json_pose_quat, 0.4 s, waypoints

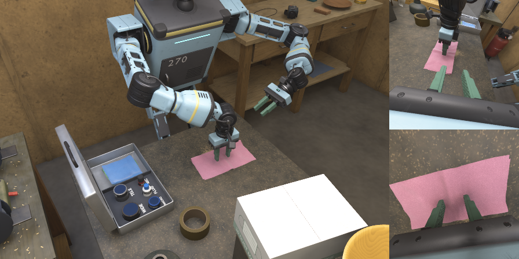R 512 -71 24, 0 -1 -100, -5 -100 1, 42. L 470 139 147, 0 -88 -47, -100 0 0, 34. Base. Camera 1237 -621 930, -66 38 -65, 50 86 0
{"right": {"position": [0.512, -0.071, 0.024], "rotation": [0.003, 1.000, -0.024, 0.000], "gripper": 0.042}, "left": {"position": [0.470, 0.139, 0.147], "rotation": [0.365, 0.606, -0.607, 0.362], "gripper": 0.034}, "base": [0.000, 0.000, 0.000]}

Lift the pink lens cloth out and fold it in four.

{"right": {"position": [0.486, -0.070, 0.033], "rotation": [0.003, 1.000, -0.025, -0.001]}}
